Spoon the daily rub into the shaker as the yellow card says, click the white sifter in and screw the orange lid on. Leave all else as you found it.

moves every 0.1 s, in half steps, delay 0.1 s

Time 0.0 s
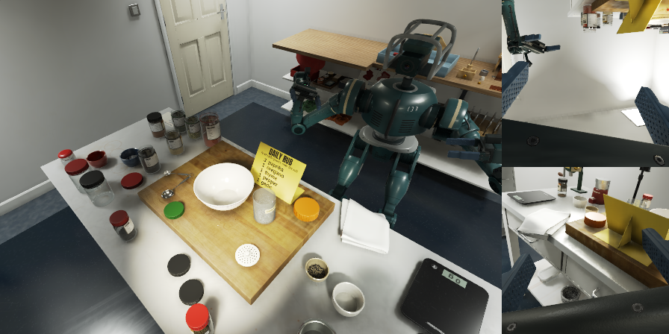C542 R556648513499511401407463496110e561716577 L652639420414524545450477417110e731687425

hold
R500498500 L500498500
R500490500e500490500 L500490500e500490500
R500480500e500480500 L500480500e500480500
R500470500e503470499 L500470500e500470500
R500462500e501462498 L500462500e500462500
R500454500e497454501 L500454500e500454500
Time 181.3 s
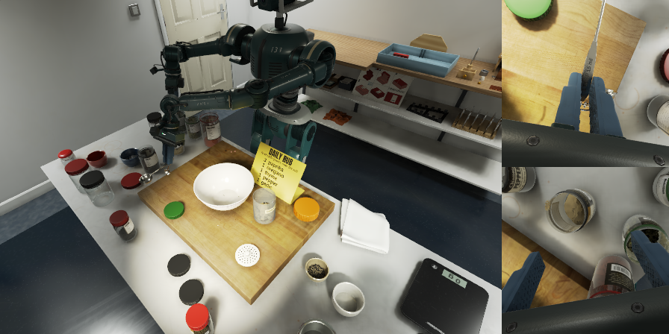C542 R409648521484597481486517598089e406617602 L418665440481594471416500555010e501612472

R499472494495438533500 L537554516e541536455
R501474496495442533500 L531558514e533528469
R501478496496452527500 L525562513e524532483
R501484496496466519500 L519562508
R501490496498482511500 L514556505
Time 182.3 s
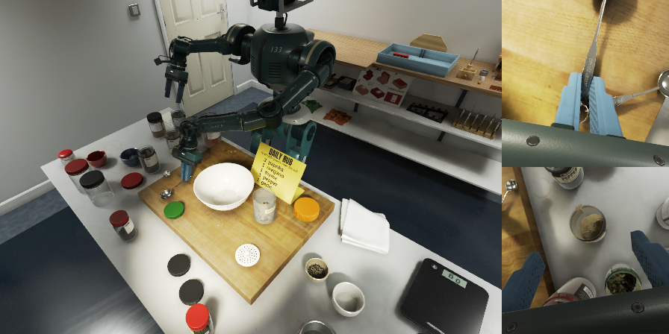C542 R409640520471588463432508573089e407613610 L428690444481594471416500555010e513628462

hold
L500500500501498498511
hold
hold
hold
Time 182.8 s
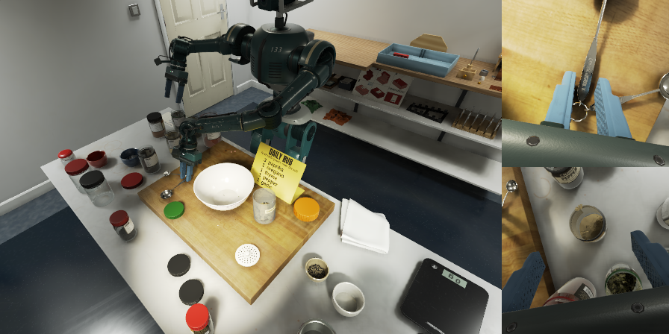C542 R409640520471588463432508573089e407613610 L428690444481594471416500554021e512628463

hold
L500498500
L500496500
L501484498
L504466498
L510440492
L519416486
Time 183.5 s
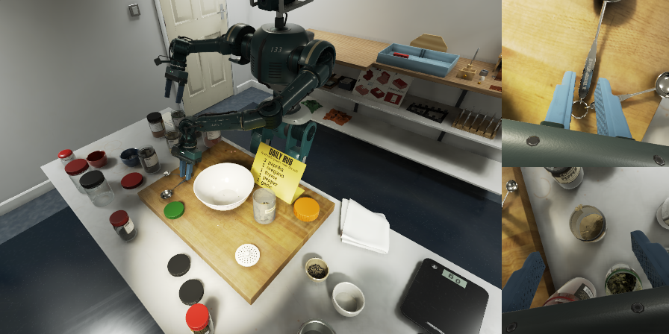C542 R409640520471588463432508573089e407613610 L428686444481594471416500554021e513626461

L533402474502498501500e535452456
L547402464503494499500
L565412452506484499500
L576424443510470500500
L586440435514460500500
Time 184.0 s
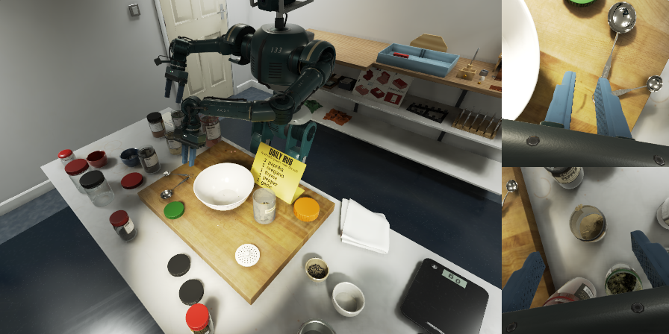C542 R409640520471588463432508573089e407613610 L438662436482594472413499549021e523616451

L591454431514456500500e563480465
L598470429516454499500e568486469
L600478425517452500500e567492473
L600486425516452501500e565494477
L600494425514452500500
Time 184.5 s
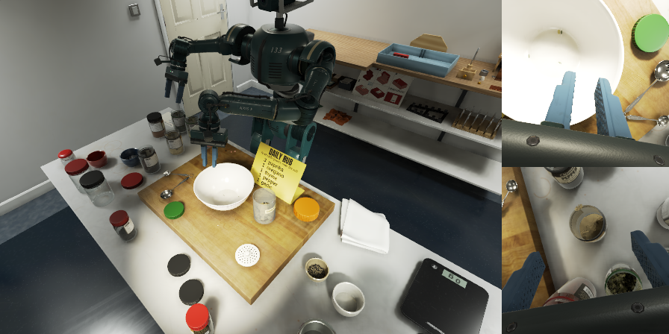C542 R409640520471588463432508573089e407613610 L463651418492598480401494511021e540611441

L600502425516452499500
L598508424516452499500
L598512424514452500500
L599514427514454500500
L590516433514458500500
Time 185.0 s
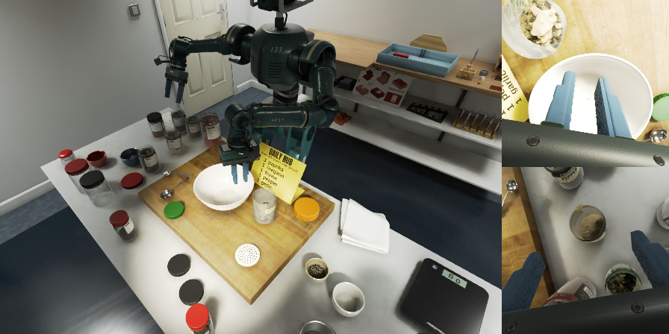C542 R409640520471588463432508573089e407613610 L490651398498600491406496466021e555612438

L573516443512464501500
L550512462507474500500
L526506479503486499500
L510502492
hold
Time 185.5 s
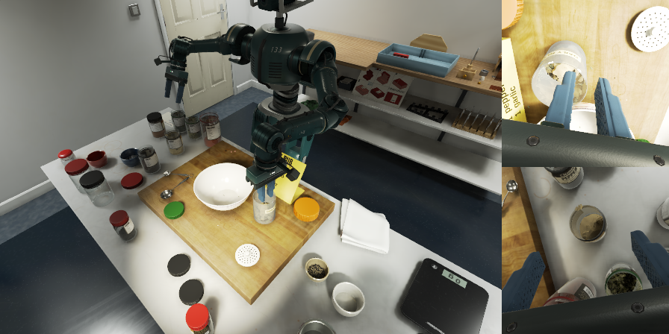C542 R409640520471588463432508573089e407613610 L507654385499600500420500440021e559612437

hold
hold
B500501499
B499504497
B498508493
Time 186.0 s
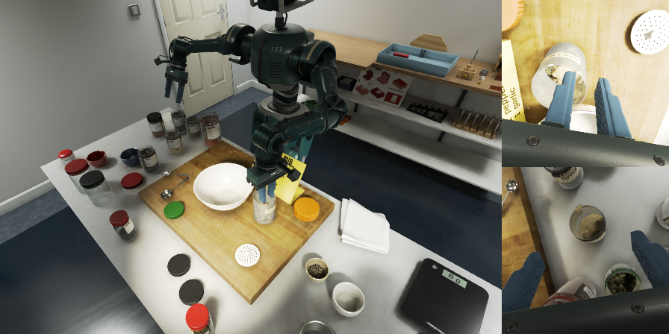C542 R409640520471588463432508573089e407613610 L507654385500600500420500440021e559612437

B497512490
B496515487
B494518484
B494522481
B493525478
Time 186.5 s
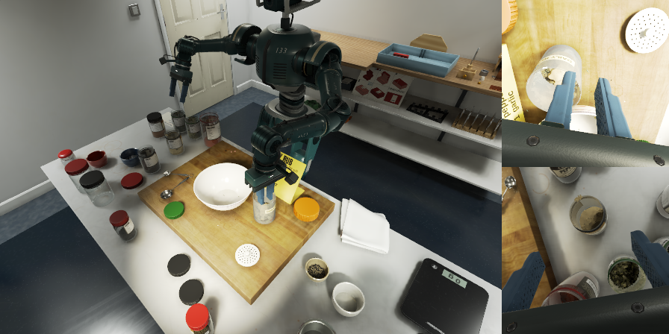C542 R414640522469588465436508576089e415613612 L506654383500600500417500444021e560612433

B493528476
B492531473
B492533471
B491535470
B490536469
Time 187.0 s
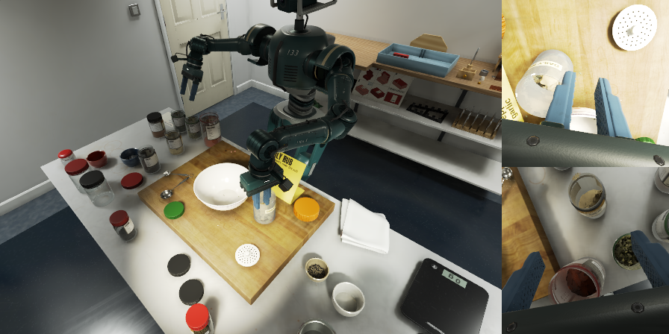C542 R425640525466588468443508582089e434613615 L503654378500600500412500452021e562612423

B490538467
B490539466
B490539466
B490539466
B490540466
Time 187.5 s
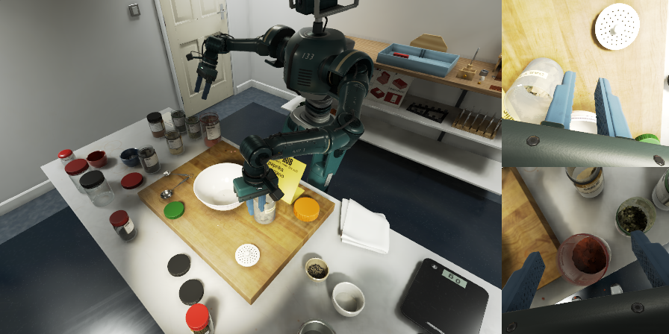C542 R440640528462588472454508588089e459613616 L498654372500600500407500464021e563612410

B490539466
B491538467
B491536469
B491535470
B491533471
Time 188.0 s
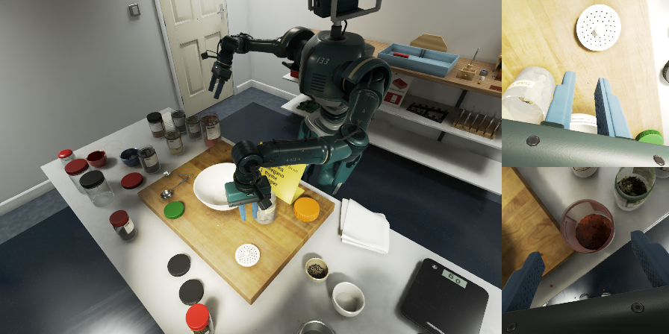C542 R454640529459588477465508593089e484613613 L493654367500600500403500475021e562612396

B492531473
B493528476
B493525478
B494522481
B495518484
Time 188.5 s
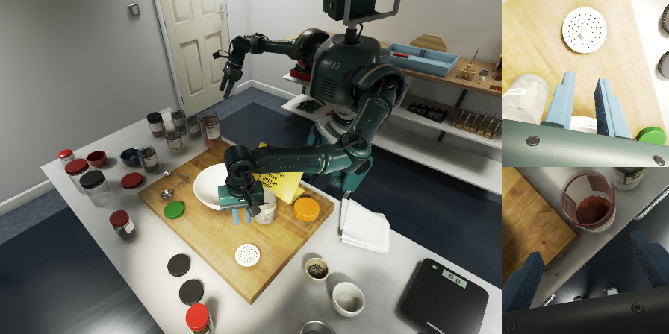C542 R465640528457588481474508596089e504613609 L489654363500600500401500485021e560612386

B496515487
B497511490
B498508493
hold
hold
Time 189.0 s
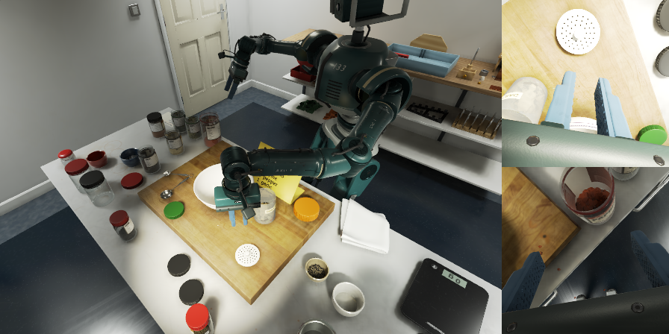C542 R470640528457588483478508597089e513613607 L487654362500600500401500488021e558612381

hold
hold
hold
L501504498500500500511
L501518498
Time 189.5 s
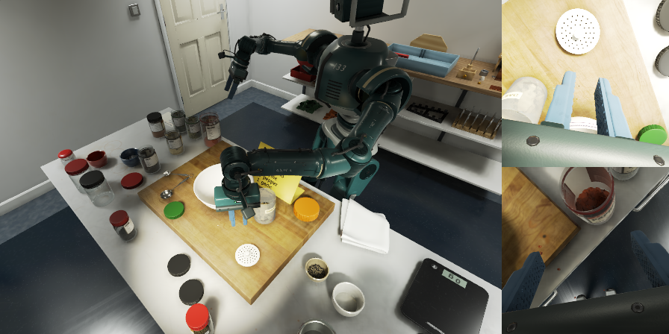C542 R470640528457588483478508597089e513613607 L487654362500600500401500488021e558612381

L505538496
L511570491
L513594487
L516606487
L515602489
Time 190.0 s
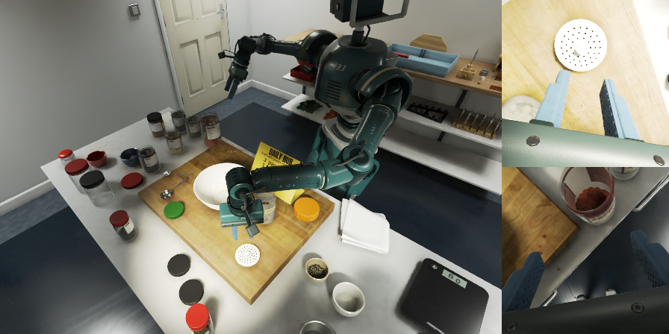C542 R470640528457588483478508597089e513613607 L489671360500600500401500488032e561619380

L511586491
L505564496
L501540498
L501520498
hold
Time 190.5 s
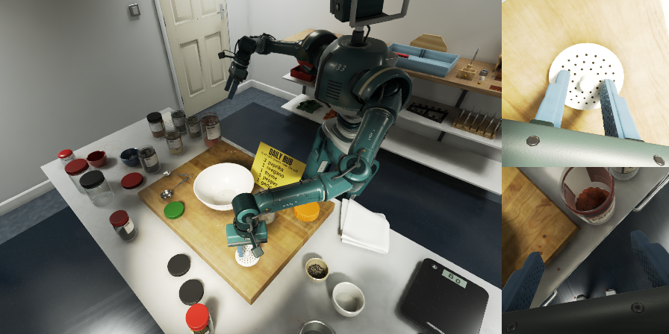C542 R470640528457588483478508597089e513613607 L491689359500600500401500489032e562627382

L500502500
hold
hold
L500500500500500500468
hold
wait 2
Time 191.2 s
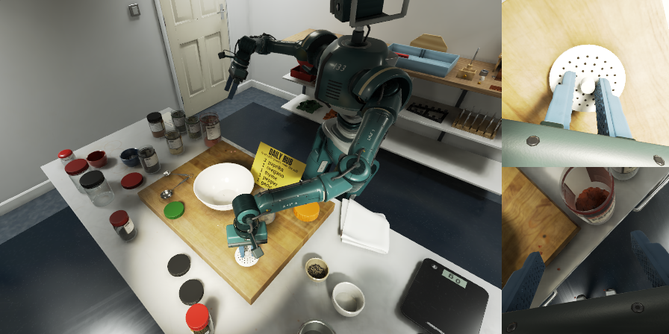C542 R470640528457588483478508597089e513613607 L492689359500600500401500489018e562627382

hold
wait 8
L500496500
L502490501500502500500
L501470506500508500500e507482490
L502450511500514500500
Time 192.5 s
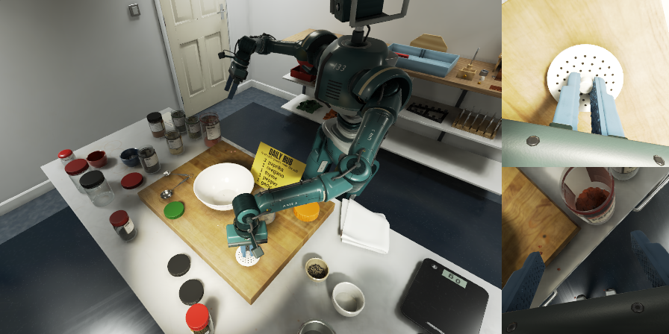C542 R470640528457588483478508597089e513613607 L492688359500600500401500489012e563627381

L505426525500518500500
L506412541500524500500
L508408559498528499500
L512416574499528497500
L512432574501524498500
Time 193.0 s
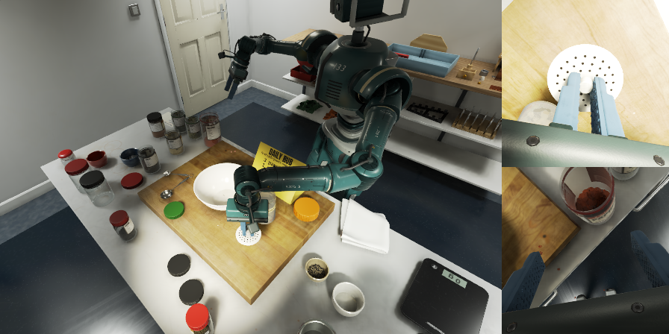C542 R470640528457588483478508597089e513613607 L493669367499600499400499508012e567620377

L510452563503520499500
L508472542501512498500
L502488521500506500500
L500496510
hold
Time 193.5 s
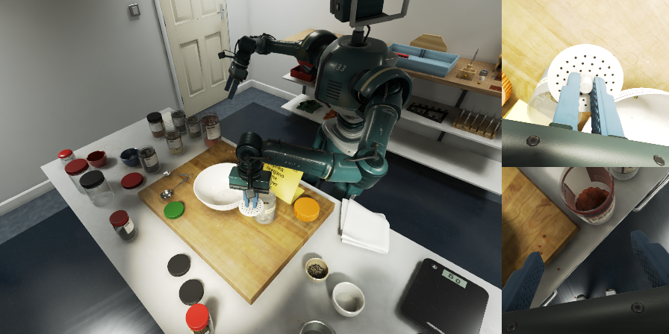C542 R470640528457588483478508597089e513613607 L495658381500600500403500523012e568618376

hold
hold
L508500510
L517498524
L529498542e521500490
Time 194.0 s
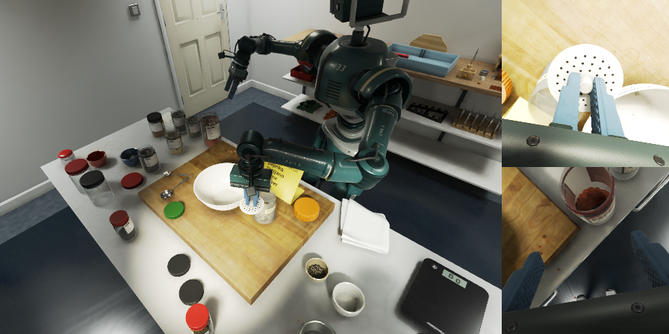C542 R470640528457588483478508597089e513613607 L496657383500600500403500523012e569618376

L537500555e524502490
L538510558e523506491
L532520549e519508494
L522526532
L510526517
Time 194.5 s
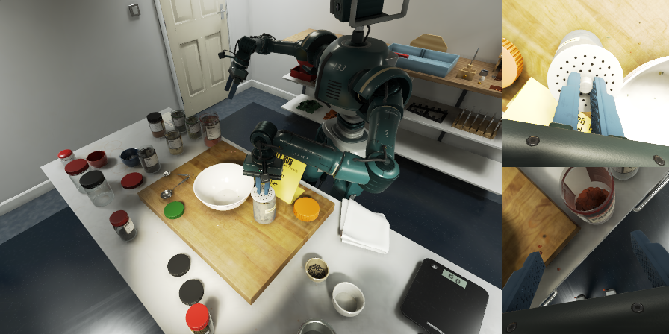C542 R470640528457588483478508597089e513613607 L505660396499600499403500523012e575619373

L504524505
L502520501
L500516500
L500516500
L500520500
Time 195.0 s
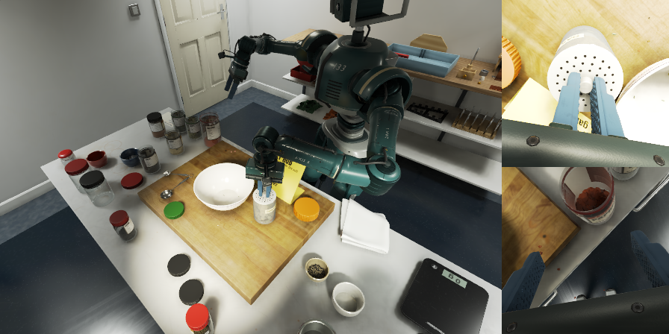C542 R470640528457588483478508597089e513613607 L506664397499600500403499523012e576621373

L502522501
L502524501
hold
hold
L502526501
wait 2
L502520501
L502516501
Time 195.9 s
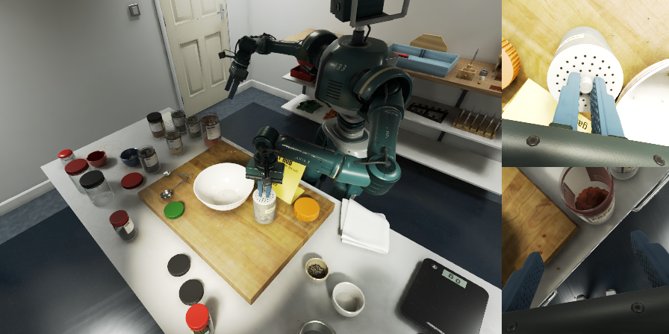C542 R470640528457588483478508597089e513613607 L506665397499600499403499523012e576622373

L502506501
L502496501
L502492501
L500488500
L500490500
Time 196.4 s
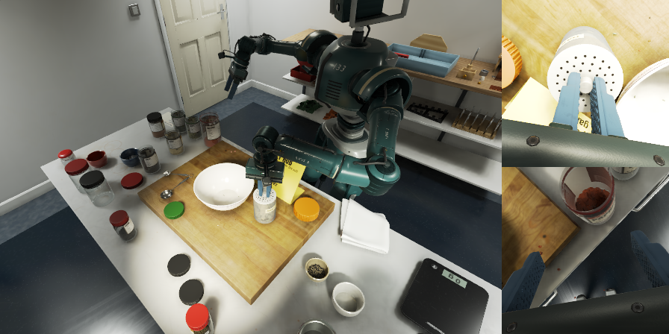C542 R470640528457588483478508597089e513613607 L506664397500600500403500523012e576621373

hold
hold
hold
L500502500
L500506500
L500508500
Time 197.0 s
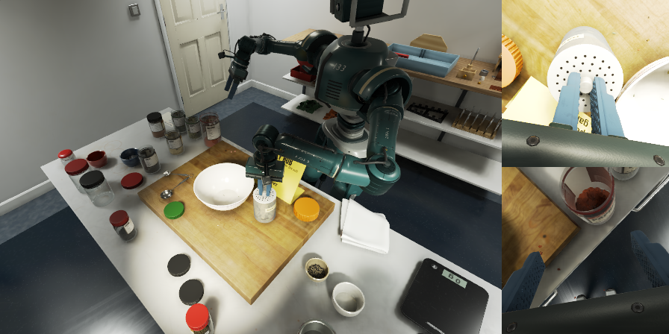C542 R470640528457588483478508597089e513613607 L506663397500600500403500523012e576621373

L500508500
L500506500
L500504500
hold
hold
R505502486501498498519 L500504500500500500540
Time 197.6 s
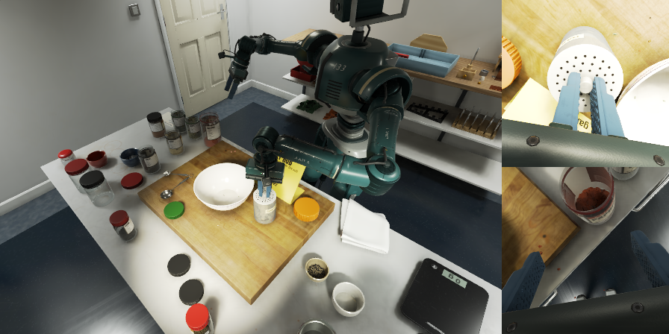C542 R470640528457588483478508597089e513613607 L506665397500600499403500523012e576622373

R510502468503496495500 L500502500500500500540
R517504444506492492500 L500502500500500500540
R526506423508488488500 L499498497502500501540
R531508412509486487500 L498488499504498501540
R533508406509486487500 L498476503512496501540
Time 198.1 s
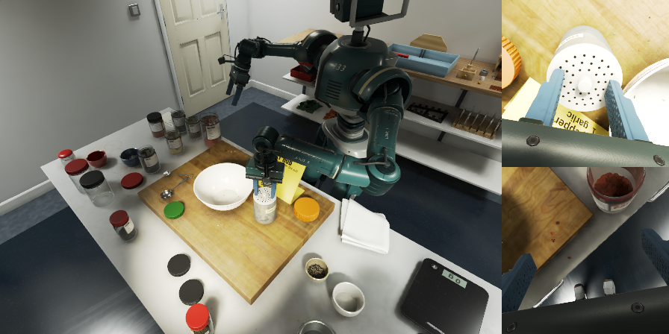C542 R474641515464592484471505596108e505614597 L506664397499600500403499523047e576622373

R533508406509486487500 L493466510525490503540
R533508406510484485500 L492464512538484504540
R533506406510484485500e472478400 L490468515550478505534
R533506406507486486500e480470406 L485470519556476507500
R532506408507486486500e487474406 L481472521559476506500
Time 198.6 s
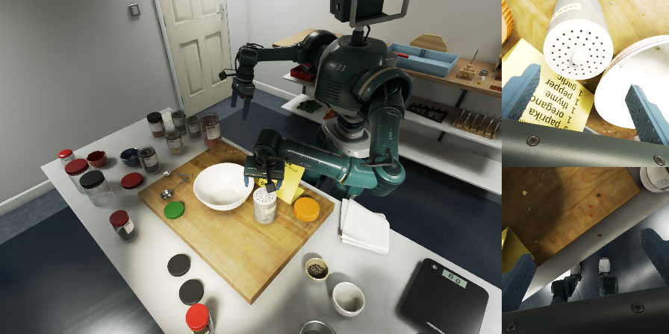C542 R483643489478597489459501591108e494612570 L504656400494595531401491507092e578621373

R532506408507486486500 L478472519559474506500
R533506406509486487500 L475476519559474506500
R533506406509484487500 L472478520558474508500
R534506409509484487500 L472480520558476508500
R530506414506486487500 L470482518559476506500
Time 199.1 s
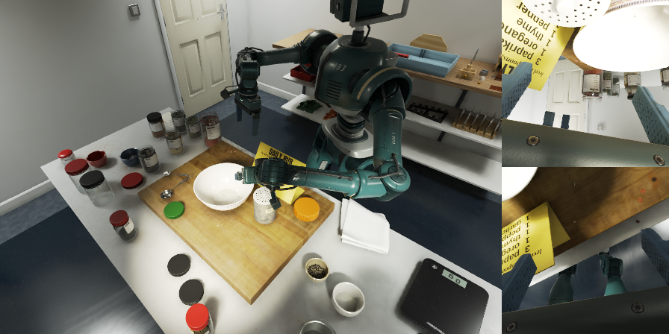C542 R492645464492600496447499585108e493608543 L497649406476565572403489478104e583626373

R524504429505490489500 L470486516558476508500e517532507
R518504449505492493500 L472490512551478506500
R509502472502496497500 L480492508538482504500
R502502489 L485496507527488504500
L492498504513494502500
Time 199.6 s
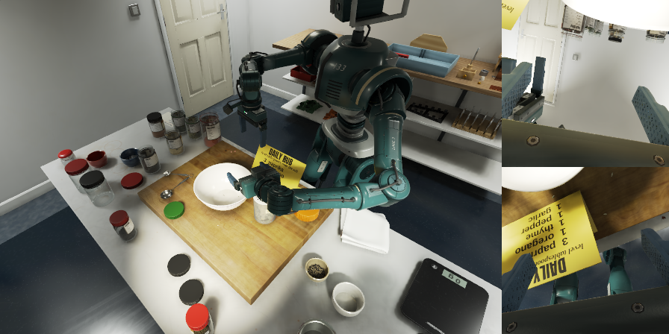C542 R497646450500600501441499581108e498606524 L490646409458528586410499456104e587635375

R500500500
hold
hold
B500500501
B500501508
B500502520
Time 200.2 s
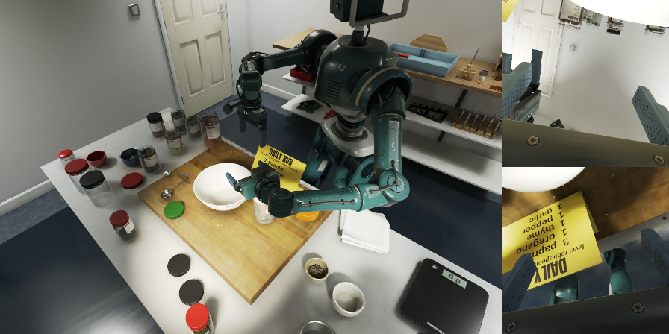C542 R497646450500600500441500581108e498607524 L490646409456524586411500455104e587637375

B499503535
B499505548
B499506559
B499507568
B499507573
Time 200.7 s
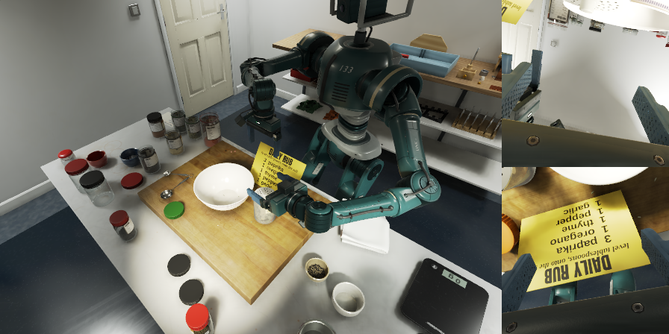C542 R508646432500600500428500570108e497607508 L508646390442525578420500441104e606636373

B498507574
B498507572
B499507568
B499506560
B499505550
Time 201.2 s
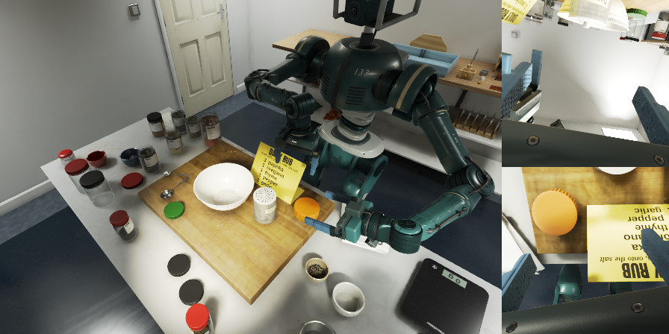C542 R532646407500600500412500548108e502606477 L543646367424524560438500421104e643636377

B499504537
B500503523
hold
hold
hold
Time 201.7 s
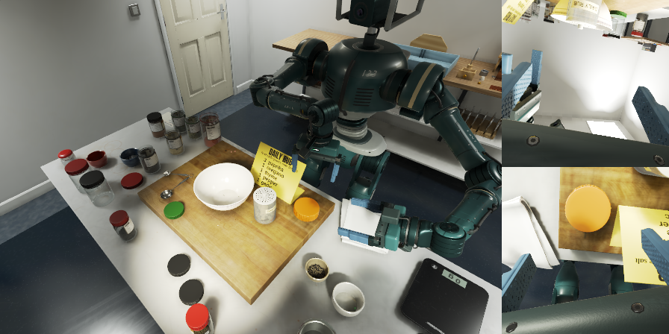C542 R542646400500600500408500540108e507606464 L557646361418524552446500416104e659636381

hold
hold
hold
hold
R500518500
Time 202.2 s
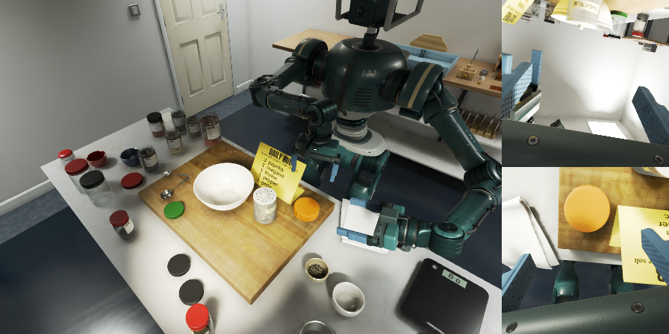C542 R542646400500600500408500540108e507607464 L557646361419525553446500416104e658636381

R500542500
R499574502
R498596503
R498614503
R499616502
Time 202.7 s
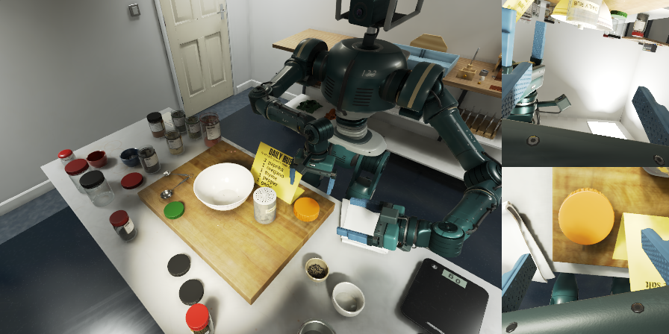C542 R542663400500600500408500540108e506615466 L557646361418525552446500416104e658636381

R501608503
R501592503
R499568502
R500542500
R500520500e500502500
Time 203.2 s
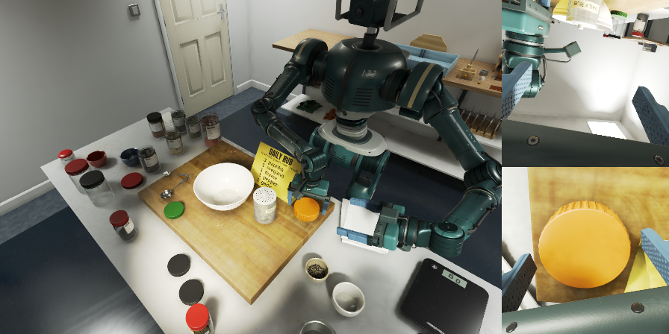C542 R542687401500600500408500540108e508628468 L557646361418525552446500416104e658636381

R500508500
hold
R500500500
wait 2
R502500501500500500460
R503500502500500500460
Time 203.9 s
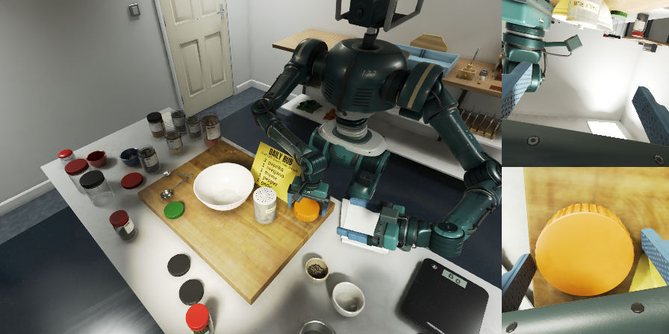C542 R542689401500600500408500540108e508628468 L557646361418525552446500416104e658637381

R502500504500500500460
R501500503500500500460
R500500500500500500460
R500500500500500500490
R500500500500500500490
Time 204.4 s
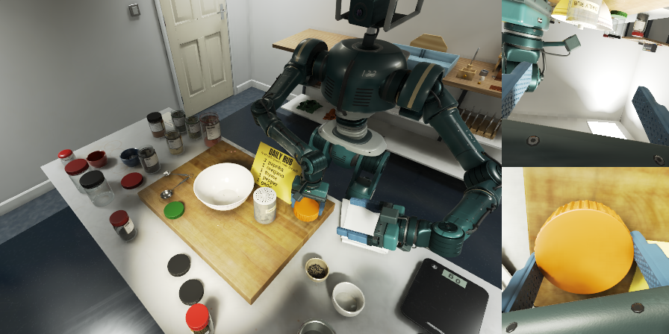C542 R542689402500600500408500540085e507629468 L557646361418525552446500416104e658637381

R500498500500500500490
R500496500 L499502502
R500488500 L495504504
R497468501500498500500 L482514512
R494446501500496500500 L467524523502500501500
R489422505500494500500 L448540537
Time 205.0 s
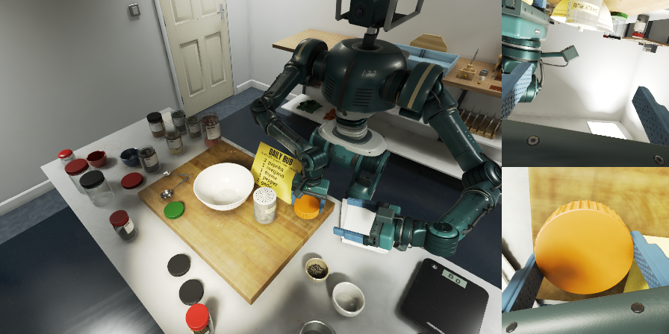C542 R542684402500600500408500539085e507627468 L554648363419524553446500416104e657637381

R483406510501492498500 L434550547501500503500
R468400519501490498500 L428554552502500504500
R450408526502490501500 L424556554502500504500
R433432537502490501500 L422554553502500504500
R423458542500492500500 L421552555
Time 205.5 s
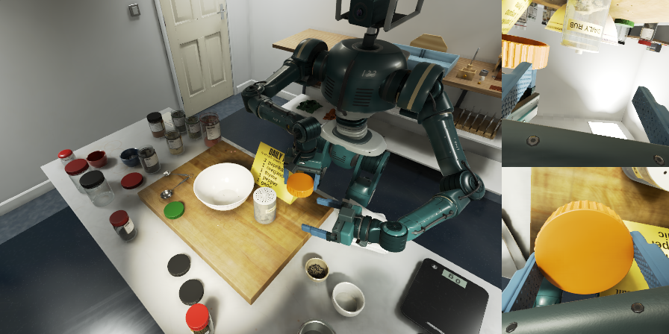C542 R533660406500600500405500531085e499616471 L536662376418521553445500416104e647647384

R430482539500494500500 L421552555502500501500e441528518
R445498530500496500500 L421548555502500504500e438526520
R469506517 L421544555
R487504508502498501500 L421540555501498503500
L427532549502498501500
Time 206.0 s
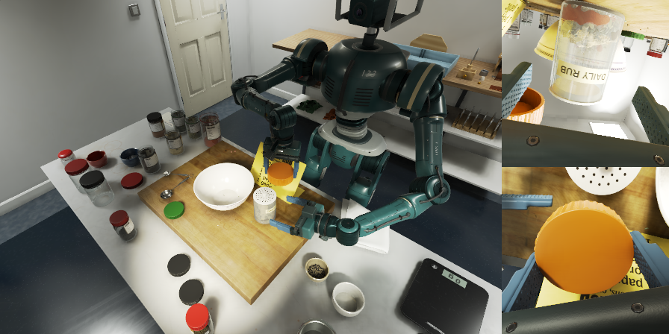C542 R519657414500600500404500527085e490614482 L515675391418517554445500416104e630656390

R500500500500500500500 L437526542502500501500
L454516529
L472510520
L487504508
L496502502
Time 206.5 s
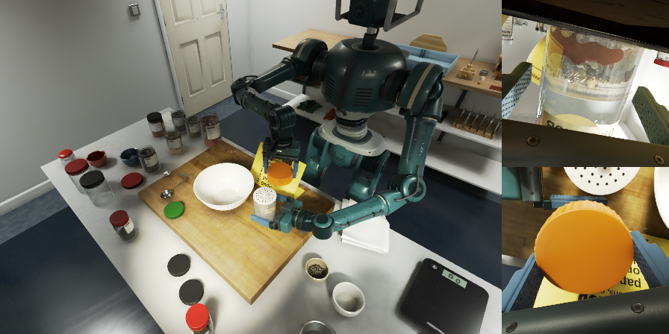C542 R519657414500600500404500527085e489614483 L502680400418516554445500416104e616659396

hold
hold
L500500500502500501460
L500500500502500501460
L500500500500500500460
L500500500500500500460
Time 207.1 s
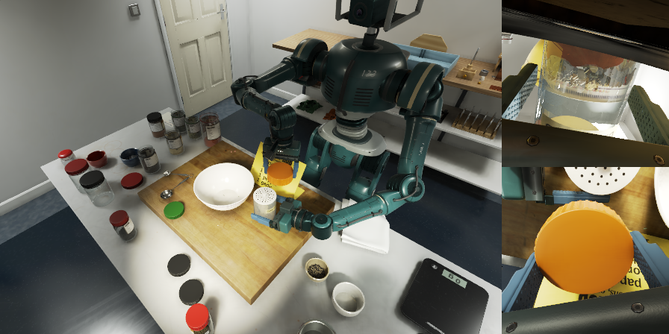C542 R519657414500600500404500527085e490614483 L502680400417515554445500416089e616659396

L500500500500500500460
L500500500500500500460
L500500500500500500490
L500500500500500500490
L500500500500500500490
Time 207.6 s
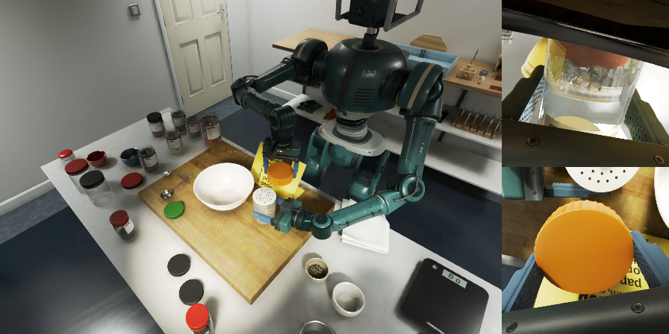C542 R519657414500600500404500527085e489614483 L502680400417516554445500416075e616659396

hold
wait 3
R492500490
R484500481
R472500466
R463500455
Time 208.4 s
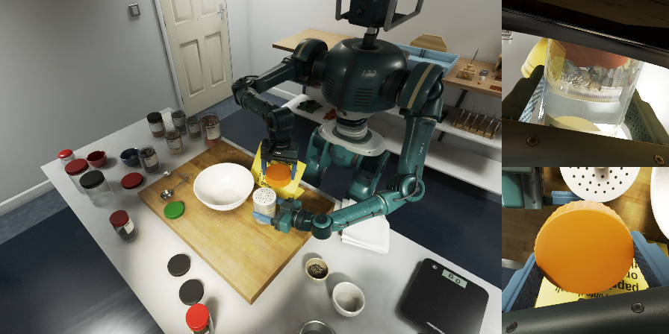C542 R517657412500600500404500527085e490614482 L502680400417516554445500416075e616659396

R457502449e521484473
R456504448
R463510455
R474518467
R486528481
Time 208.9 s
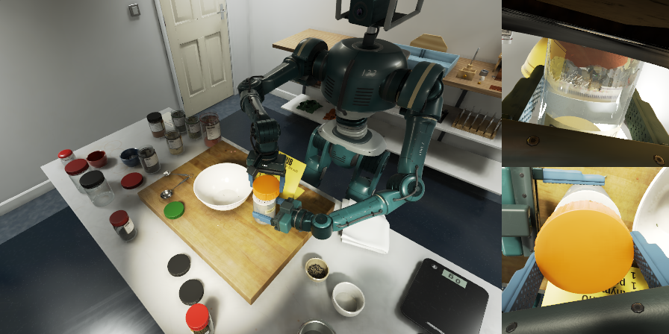C542 R506659399500600500404500527085e496611474 L502680400417516554445500416075e616659397

R493534493
R498530499
R500520500500506500500
R500510500500524500500
R500506500500546500500
